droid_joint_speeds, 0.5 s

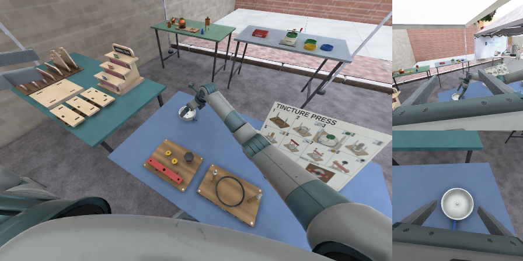R joints 51 -4 -46 68 -142 74 -8, 742 154 63, 32 44 -84, 81 -58 0, 128. L joints 9 48 69 131 -63 87 -1, 371 438 515, 76 -65 -7, -65 -76 5, 128. Torso joints 725. Base. Camera 128 15 662, 60 9 -79, 16 -99 0

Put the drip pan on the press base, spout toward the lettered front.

[0.02, -0.11, -0.03, -0.31, -0.04, -0.20, -0.03, 0.00, 0.00, 0.00, 0.00, 0.00, 0.00, 0.00, 0.00, 0.00, 0.000, 0.000, 0.000, 0.000]
